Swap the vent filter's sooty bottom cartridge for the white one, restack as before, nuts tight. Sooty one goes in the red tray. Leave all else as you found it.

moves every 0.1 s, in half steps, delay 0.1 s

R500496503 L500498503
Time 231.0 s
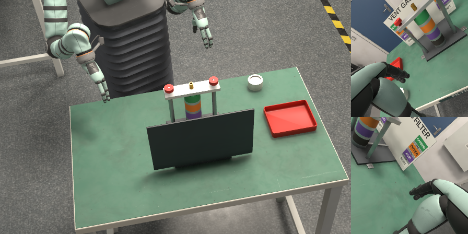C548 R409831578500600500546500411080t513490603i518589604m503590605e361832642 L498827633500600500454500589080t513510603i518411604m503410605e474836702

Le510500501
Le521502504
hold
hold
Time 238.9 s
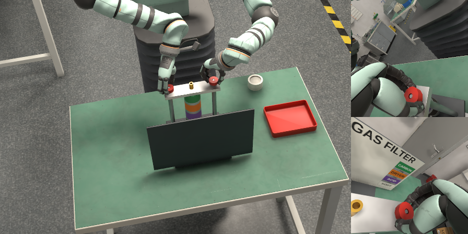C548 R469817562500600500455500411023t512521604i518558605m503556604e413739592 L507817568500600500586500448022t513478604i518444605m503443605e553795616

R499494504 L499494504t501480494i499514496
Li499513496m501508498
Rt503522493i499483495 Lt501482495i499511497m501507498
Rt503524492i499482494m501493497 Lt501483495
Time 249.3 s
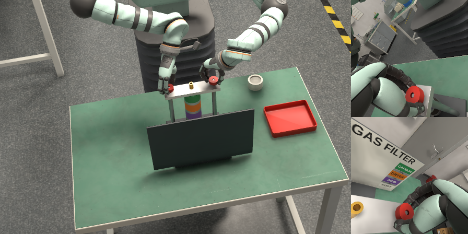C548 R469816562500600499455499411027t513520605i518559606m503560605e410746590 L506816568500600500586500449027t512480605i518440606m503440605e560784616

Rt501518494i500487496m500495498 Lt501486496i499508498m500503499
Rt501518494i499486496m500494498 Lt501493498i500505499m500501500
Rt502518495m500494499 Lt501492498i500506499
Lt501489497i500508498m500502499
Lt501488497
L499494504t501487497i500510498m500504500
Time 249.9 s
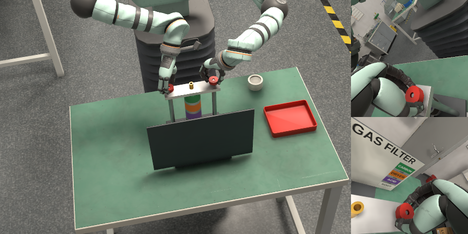C548 R469816562500600500455500411024t513522604i517558605m503558605e411746590 L506816568499600500586500449025t513479604i518441605m503441604e560784616

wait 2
Li499509498
L499496504
R499496504500480500500 L499496504500480497500
R499496504500446500500 L499496504501446499500
R499496504501414499500 L499496504500416500500t502485496m501503499
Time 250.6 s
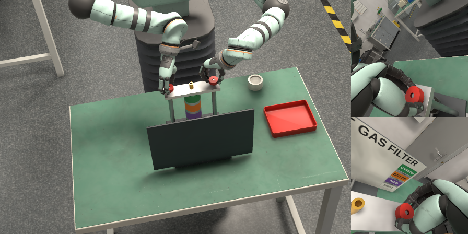C548 R469816562500600500466500406023t513522604i517558605m503558605e409747590 L506816568500600500591500460024t511479604i518442605m503442605e561785616

R499496504501394499500 L499496504500394500500t503484496i500509498e562530548
R499498504500386500500 L499496504500384500500t504482495i499511497m500504498
R499498504500382500500 L499496504499382501500t504481494i499512497
R499498504501384499500 L499496504499386501500t505482495i499511497e532494525
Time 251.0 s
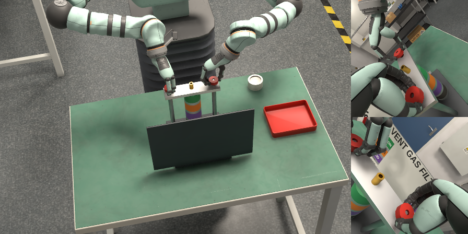C548 R469816562499600501543501410023t513522604i517558605m503558605e389757592 L506816568501600501593499537023t511478604i518442605m503442605e574789626

R499498504500388497500 L497496503499390501500
R499498504500390497500 L497496503499390501500i499512497
R500496503501390499500 L497496503500388500500
R500496503501388499500 L499496501500386500500t505485496i499511497m501504499
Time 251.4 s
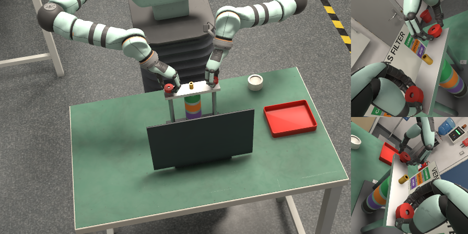C548 R469816562499600500596501473023t513522604i517558605m503558605e380762596 L506816568500600501534499594023t511478604i518441605m503442604e578786628

R500496503501384499500 L499496501499384499500
R502496504500386500500t500512497i500491498m501497499 L499496501500388497500t503490497i500507498m500503499
R502496504499396499500t500503500i500498500m500499500 L499494501500398497500t500498500i500502500m500501500
R502496504500428500500t500499500i500501500m500501500 L500494503499428499500t499500500i500499500m500499500
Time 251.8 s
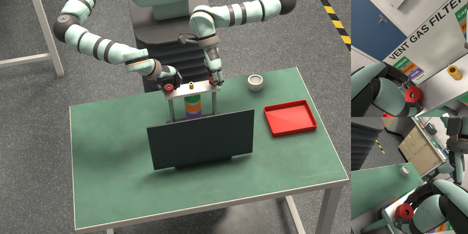C548 R469816562500600500584500554024t513521604i517558605m503557605e391771591 L506816568499600501452499588024t511478604i518441605m503442605e567777618

R500496506499498501500t500499500i500502500m500502500 L500494503499498499500t500501500i500498500m500498500e496506499
R500496506499564501500t500499500i500502500m500503500 L499496504501564499500t501501500i500498500m500498500e538566527
R500496506499600501500t500498500i500503500m500503500 L500496506501598499500t501502500i500497500m500497500
R502498504499612501500t500496500i500504500m500504500 L502496504499612499500t501505500i500496500m500495500
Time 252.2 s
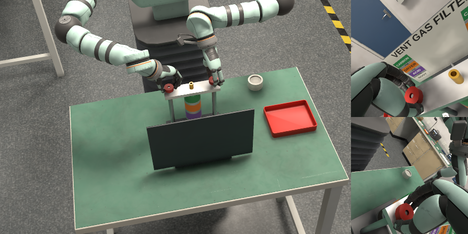C548 R469816562500600500590500543029t513518605i517560605m503560605e392771591 L505816568499600501463499593028t511480604i518439605m503439605e565777616

R501498501500614500500t500496500i500503500 L503498503497616500500t501505500i500497500m500496500
R501498501499614499500 L504498501499614501500t501504500i500499500m500499500
R503496503499608499500 L503498500499608501500t501502500
R503496503500604497500m501501500 L503498500499604501500
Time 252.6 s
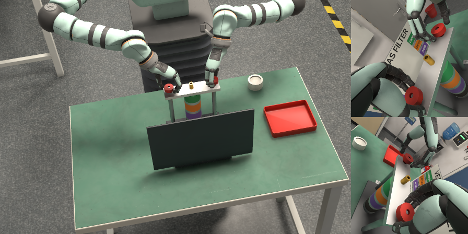C548 R469816562499600500592501460036t513515605i517564605m503563605e380763595 L506816568501600501546499589036t512485604i518436605m503435605e577787627

R500496500499608499500 L501498501500608500500e489514495
R500496500499614499500 L500498500500614500500
R500496500499618499500t499500500 L499498501500618500500
R500496500499618501500 L499496501500618500500
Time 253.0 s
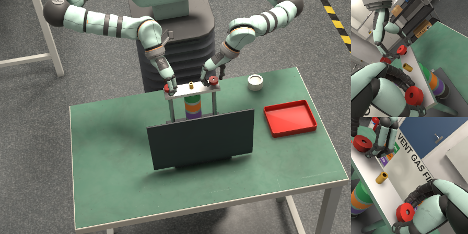C548 R469816562501600501532501405037t513514605i517564605m504564605e387756593 L506816568501600500597499526036t512485604i518436605m503436605e575790627

R499496501499608501500e610448486 L500496503500608500500
R500494503499594501500t500502500i500498500m500499500 L500494503499592501500t500498500i500502500m501501500
R499494504500560503500t500506500i500495500m500496500 L499494504500558500500t500495500i500505500m501504500
R499496504500520503500 Li500505500m500504500
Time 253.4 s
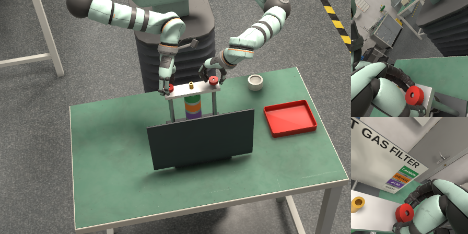C548 R470816561501600500459500409035t513515605i517563605m504564605e407746590 L507816568499600500588501453035t512485604i518437605m503437605e562785617

R499496504499498501500t500505500i501495500m500496500 L496498504499498499500t500496500i500505500m500504500
R497496503500492500500t500501500i500499500m500501500 L497498503499490499500t501500500i500501500m500499500
R499498501501470501500t500506499i500496499m500499500 L497496503500468500500t501493499i500505499m500501500
R500498503501440501500t500511497i500493498m500498499 L497498503500440500500t501489497i500507498m500502499
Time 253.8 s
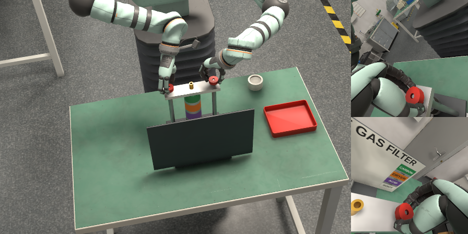C548 R469816562500600500461500408028t513519605i518559605m504561605e410745590 L506816568500600500589500455028t513482604i518441606m504440605e561784616

R499498504500414500500t500513496i500492498m500496499 L500498503500414500500t501491498i500505498e553530540
R497498503500394500500t500514496i500491498 L499496501500394500500i499506499m500503500
R494498503501384499500t501515496i499490498m500496499 L497496503500384500500t501491498i499508498
R496496502501382499500t501516495i499489497m500495499 L499496501499384501500t501489498i499510498m500504499e545500534
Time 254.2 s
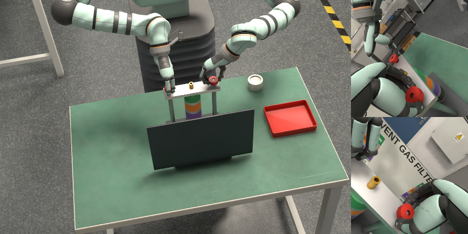C548 R470816562499600501528501404024t513522604i518558605m504560605e393753591 L506816568501600500597499523025t512479604i518442605m503441605e572789624

R497496500499386499500t501517495i499488497 L499498501499388501500t502486497i499511498
R497498500500392497500t500518494i500486496m500493498 L499496501499394501500t502484496i499512497m500505498
R499498499501392499500e490548502 L500496500500394500500t503483495i499513496
R499496499501386499500 L500498500501388501500t503482495m500506498
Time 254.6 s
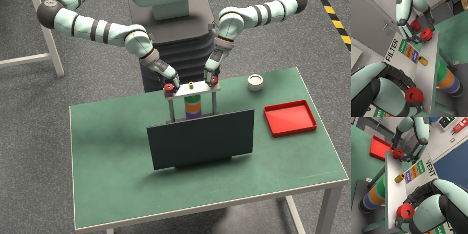C548 R469816562499600500590501457023t514522604i518558605m503559605e380759595 L506816568500600500549500587023t512478604i518442605m503441605e579787628

R499496499501382499500 L500498500500382500500t503483495
R500496500500382497500 L501496501500382500500
R501496501500388497500t500509498i499493499m500497500 L501496501499388499500t501491498i499507498m500503499
R504496501501400499500t499500500i499500500m500500501 L501496501500400497500t499500500i500501500m501500500
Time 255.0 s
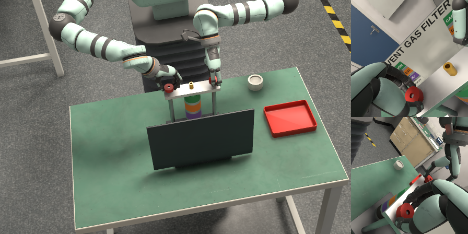C548 R468816562500600499591501541023t514522604i519557605m503559605e388770592 L506816568499600500464499593023t512478604i518442605m503441605e569779619

Rt500499500i500501500m500501500 L503496503500450497500t500501500i500499500m500499500
R504496504500520500500t499499500i500501500m500502500 L502496504500522500500t500501500i500499500m500498500e513532510
R503496506499576501500t499499500i500502500m500503500 L500498506501576501500t501501500i500498500m500498500
R502496504499604501500t499498500i500503500m500503500 L503498506500604500500t500502500i500497500m500497500
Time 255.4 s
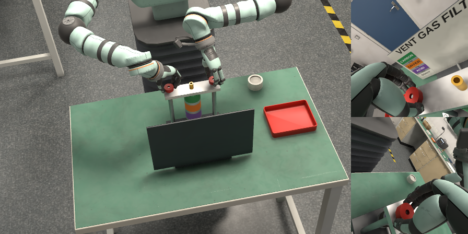C548 R469816562500600500584500555027t514520604i518559605m503560605e395772590 L505816567499600500451499587027t512480604i518441605m503439605e563773615

R502496504500614500500t500496500i500504500 L504496504499616499500t500505500i500495500m500496500
R500496503499616499500t500497500 L503496503499616499500t500505500m500498500
R501498501499612499500t500497500m500501500 L501498501500614500500
R501498501500608497500t499498500 L503498500499610501500
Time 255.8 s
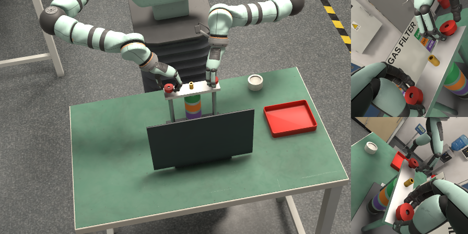C548 R469816562498600500596501473034t514517604i518563605m503563605e381765595 L506816568501600501532499595035t512484604i518436605m503436605e575786625

R501498501500610497500m500501500 L503496500500610503500e502520510
R501496499499614499500i499500500 L503496500500614503500
R501496499497616500500 L500496500499616501500
R500496500497618500500 L500498500499618501500
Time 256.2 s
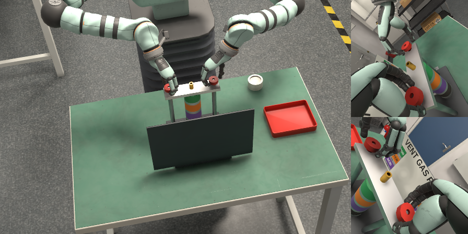C548 R469816562500600501545501411036t513515604i518564605m503564605e384757594 L506816568501600500593499538037t512486604i518435605m503436605e576789628

R500494500499616501500t500504500i500496500m500496500 L501496501500614500500t501496500i499504500m500503500
R500494500499604501500t500505500i500495500m500495500 L500496503500602500500t501494500i499505500m500504500
R499494501499582501500i500495500m500495500 L497496503500582500500i500505500m500504500
R497496503500546503500t499500500i500499500m501500500 L497494503500544500500t500496500i500505500m500504500
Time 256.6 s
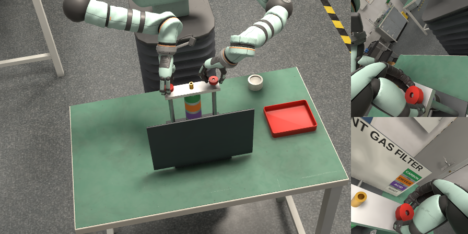C548 R469816561501600500466500406029t513518604i518560605m503560605e404749590 L507816568500600500591500459029t513482604i517439605m503439605e564785618

Rt500505499i500496499m500499500 L497494503499512499500t500495499i500504499m500501500
R499496504t501511498i500492498m500497499 L497496506t501488497i500508498m500503499
Rt501509498i500494498m500497499 Lt502481494i500512496m500505498
Rt500508498i500493498m500497499 L499496504500500500500
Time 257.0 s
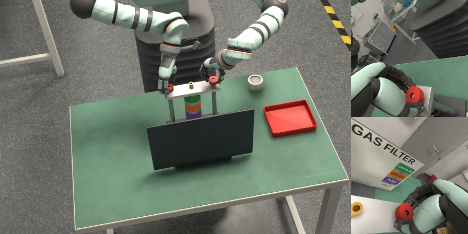C548 R469816561500600500455500411025t513521604i518559605m503559605e410746590 L506816568500600500586500449025t512480604i518442605m503442605e560783616

Rt500510498i499492498m500496499 Lt502481495i499512497m501505499
Rt501513497i499490498
Rm500496499
Rt501514497m500495499
R497496506t501514496i500489497 Lt503483495i500511497m500504499
Lt503484496
Rt501516496i499488497m501494498 Lt503485496i500509498m500503499
Rt501518495i499487497 L499496504t502486496
Ri499486496 L499496504500498500500t502487497i499508498
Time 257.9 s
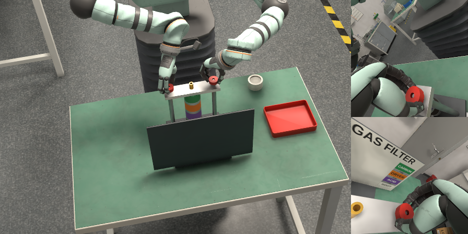C548 R469816562500600500455500411024t513521604i518558605m503558605e410746590 L506816568500600500586500449024t513479604i518442605m503443605e560783616

R499496504500474500500 L499498504500474500500
R499496504500438500500t501516495i499487496 L497498506500438500500i499509498
R497496506500408500500t501514496i499489497m500495498 L497498506500408500500t502488497i499508498m500502499e558534541
R497496506501390499500t500513496i499490497e397552516 L497498503500390500500t503485496i499509498m500503499
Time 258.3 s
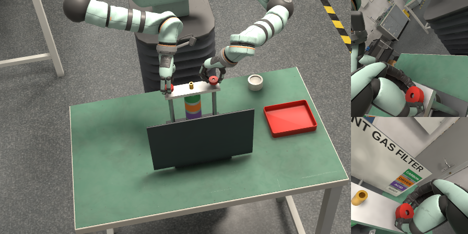C548 R470816562500600500484500401023t513522604i519558605m504558605e404749590 L506816568500600500597500478024t512479604i518442605m503442605e565785619

R497496506501384499500 L497498503500384500500
R497498506499382499500 L497498503500382500500t503482495i500511497m500504499
R496498504499382499500t500515496i499488497m500493498 L497498503499386501500t503481494i500512496e527492520
R496496502501388499500t501516495i499487496 L497498503499390501500
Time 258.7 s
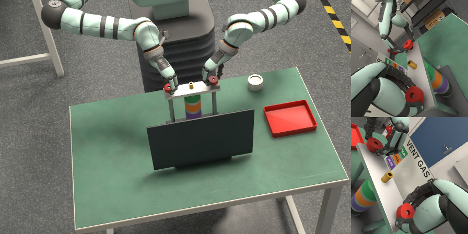C548 R469816562499600500565501424023t513523604i519558605m503559605e384759594 L506816568501600500580499560023t512479604i518442605m503443605e577787628

R497496500501390499500m501492497 L497498503499392501500i499511497
R497496500500388497500t501516495 L497498503500390500500i499512497m500505499
R499496501500386497500 L499498501500386500500
R499496501501384499500 L499498501500384500500i499514496m501506498
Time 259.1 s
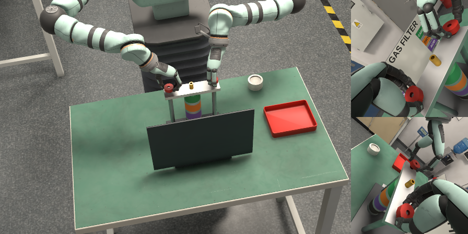C548 R469816562499600499600501497022t514523604i519557605m503558605e381765595 L506816568499600501509499600023t512478604i518441605m503442605e576783625

R500494503501388499500t500510497i499493498m500496499 L499498501500388497500t502490498i500508498m500503499
R500496503501398499500t500501500i500499500m500499500 L500496500500400497500t500499500i500501500m500501500
R502496504501442499500t500499500i500501500m500501500 L499496501500442497500t500501500i500499500m500499500
R502494504500514500500t500499500i500502500m500502500 L500496503501514499500t500501500i500498500m500498500e504524504
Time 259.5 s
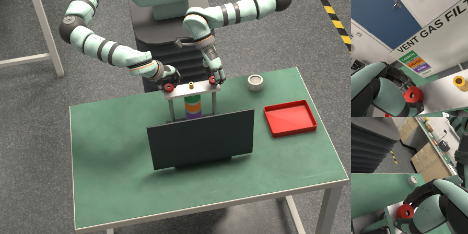C548 R469816562501600500573499568024t514521604i519557605m503558605e396771590 L506816568499600499438500578025t511480604i518441605m503442605e562771615

R502496504499574501500t499499500i500503500m500503500 L500498506501572499500t501501500i500497500m500497500
R502498504499604501500t500498500i500503500m500503500e427480522 L503498506500602500500t501502500i500497500m500497500
R502496504500614500500t500496500i500504500m500504500 L502496504500614500500t501504500i500495500m500495500
R500496503500614500500 L502496504499616499500t501504500i500497500
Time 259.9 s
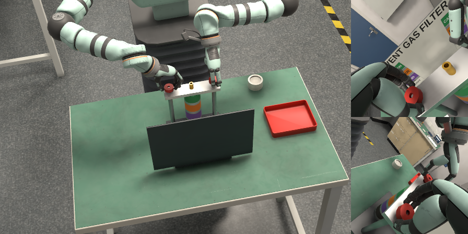C548 R469816562499600500598501518030t514519604i519561605m503562605e387769592 L506816568499600501487499599031t512481604i518438605m503438605e569781620

R501498501499612499500t499497500m500501500 L503498503499614499500i500499500m501499500
R501496501499606499500 L503498500499610501500t500502500
R501496501500604497500i499501500 L503498500499606501500
R501498501499610499500 L503498500500610500500
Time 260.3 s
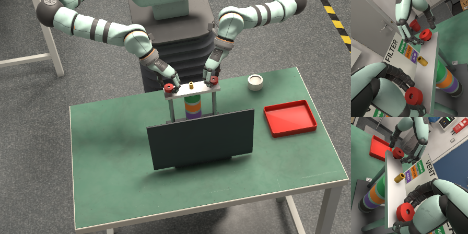C548 R469816562499600500580501440035t513515604i519563605m503564605e380758596 L506816568501600500566499576036t513485604i518436605m504436605e578788628

R503496500499616499500 L500498500500614500500
R501494499499620499500 L500496500501618501500
R500496500499616501500m500501500 L500496503500616500500
R499496501497606503500 L499496504499606501500
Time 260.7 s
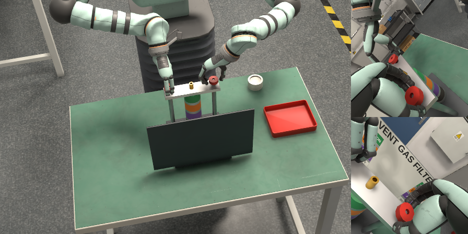C548 R469816562501600501506501400036t513515604i518564605m503564605e393752592 L506816568501600501600499499036t513485604i518436605m504436605e572788624

R500494503497588503500t500503500i500498500m500498500 L500496503500588500500t500497500i500503500m500503500
R499494504499550501500t500505500i500496500m500496500 L497496503500550500500t500495500i500505500m500505500
R499496504i500496500m500496500 L497496503499514499500i500505500
R497498503501498501500t499504500i500496500m500496500 L497496503499496499500t500496500i500505500m500504500
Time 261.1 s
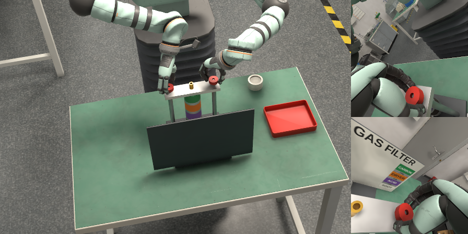C548 R469816562501600499456500410030t513518604i518561605m503561605e410744590 L506816568499600500586501449030t513482604i518439605m504440605e561783616

R497498503501490501500t499500500i500499500m500500501 L497496503500488500500t500499500i500502500m500501500
R500498503500464500500t500508498i500495499m500498499 L500498503500464500500t501493499i499505499m500502500e522520515
R500498503500434500500t501515496i500491498m500496499 L500498503501434499500t501487497i499508498m500503499
R499498504500408500500t502519495i500488497m500494498 L499496504501408499500t502485496i499509497m500504498
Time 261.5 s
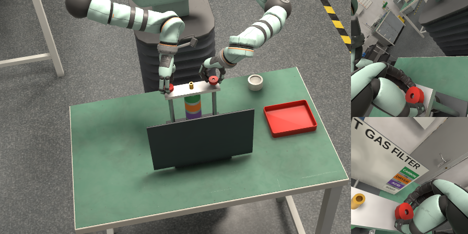C548 R469816562500600500475500403025t513521604i518560605m503559605e407746590 L506816568500600500595500468026t512480604i518442605m504441605e563785617

R499496504500392500500t501517495 L499496504499390499500t502485496i500510497m500505498
R499496504501384499500t502518495i499486497m501494499e409538524 L499496501497384500500t503483495i500511497m500505498e555510544
R499498504501382499500m501493498 L500496503499384501500
R500498503500388500500i499486496 L499496504499390501500t504481495i499513497m500506499
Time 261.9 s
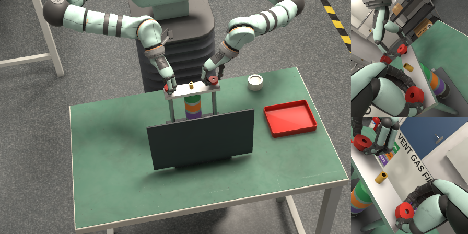C548 R469816562499600501553501415023t512523604i518560605m503559605e387755593 L506816568501600500588499547023t512479604i519443605m504443604e576788627

R500498503501394499500 L497496503499394501500
R500498503501392499500e496556499 L500496503499392501500e482484481
R500496503501386499500 L500496503499386501500t504483495i499511496
R499496504501382499500 L497496503500384500500t503488497i499509498m500504499
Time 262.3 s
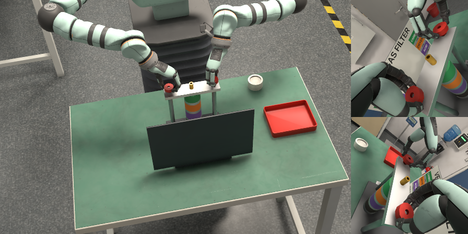C548 R469816562499600500598501481023t512523604i518559605m503558605e380762595 L506816568500600500525500597023t512478604i519442606m503443605e578784627

R500498506500382497500t502516495i500488497m500495498 L499496501500382500500t503492498i499506498m500502499
R500496506499390499500t501507498i500495499m500498499 L500496503500390497500t501496500i499503500m500501500
R500496506500404500500t501500500i500501500m500501500 L500496503500406497500t500499500i500500501m500499500
R500496506500462500500t501499500 L500496503500464497500t500500499i500499500
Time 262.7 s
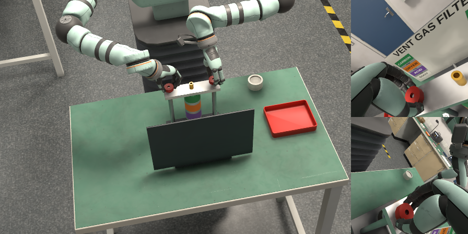C548 R469816562500600500579500561024t512521604i518559605m503558605e393771591 L506816568499600500444500583025t511480604i518442606m503442605e565774616

R502496507499536501500t501499500i500502500m500502500 L499496504500536497500t501501500i500498500m500498500
R500496506497586503500t500499500i500503500m500502500 L500496506501584499500t501501500i500497500m500498500
R500496506499608501500t500498500i500504500m500504500 L500496506500608500500t501503500i500496500m500496500
R502498504500616500500t501495500 L502498504500614500500t501504500i500496500m501495500
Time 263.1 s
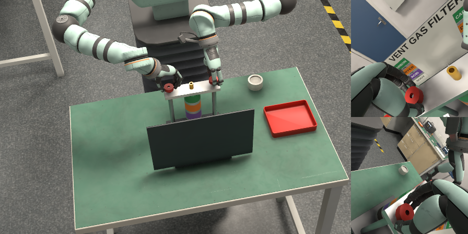C548 R469816562499600500594501533030t512519604i518562605m503561605e390771592 L506816568500600501473499596029t512481604i518439606m503440605e567777618

R501498501500616500500t501496500 L503498503500614500500t501504500m500497500
R501496501499612499500 L501498501500612500500
R501496501499608499500 L503498500499610501500i499500499e515526522
R501496501499608499500m500501500 L503498500500610503500
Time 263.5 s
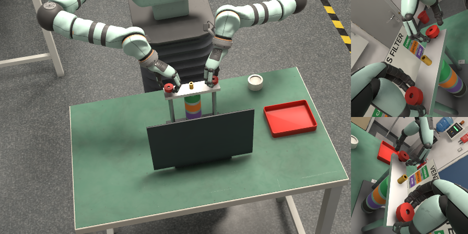C548 R469816562499600500587501451036t513515604i518564605m503563605e380762596 L506816568501600500555499583036t512485604i518436606m503436605e578786628

R501496501499614499500 L500498500501614501500
R501496501499618499500 L499498501500616500500
R500496500497618500500e597460473 L499496501499618501500
R500496500499612501500t500505500i500496500m500496500 L500496503499614501500t500495500i500504500m501505500
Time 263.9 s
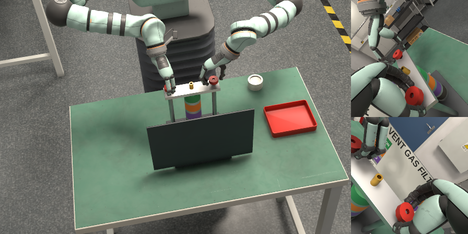C548 R469816562501600501519501402036t513515604i518564605m503564605e389755592 L506816568501600500599499512036t513485604i517436605m503436605e574788625

R500494500499600501500 L499496504500600500500
R499496504499576501500t500505500i500496500m500496500 L497496503499574499500t500495500i500504500m500505500
R499496504500538503500t500499500i500496500m500496500 L497496503499536499500t500496500i500504500m500503500
R497496503500510503500t500504499i500498500m500499500 L499496504i500502500
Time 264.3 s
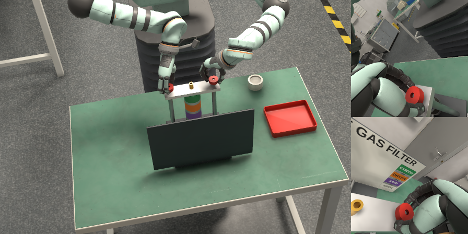C548 R469815562501600500456500410028t513519604i518560605m503560605e408746590 L506816568499600500586501450028t513481604i517440605m504441605e561783616

Rt501511498i500494499m500498500 Lt501491498i500505499m500503499
Rt501509498i500496499 Lt501486496i500507498m500504498
R500496503500484500500t500508499i499494499 L497496503500484500500i500507498
R500498503500450500500t500510498i499492498m501497499 L497498503500450500500t501485496i500509498m500506498e533524520
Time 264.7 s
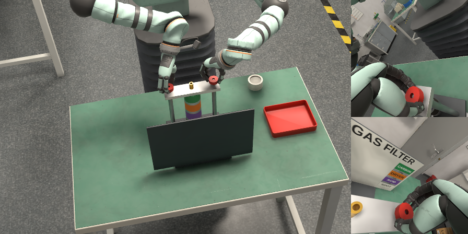C548 R469815562500600500457500410025t513521604i518559605m503559605e410745590 L506816568500600500587500450024t513479604i518442605m503442605e560783616

R497498503500416500500t500512497i499491498m501496499 L497498503500416500500
R496498504501396499500t501514496i500491497e400548513 L497496503500394500500t502484496i499509498m500507498
R497498503501386499500t501516495i500489497m500495498 L497496503500386500500t502482495i499510498e561516546
R497498503500380500500t501517495i500488497m500494498 L499498501500384500500t502481494i499511497
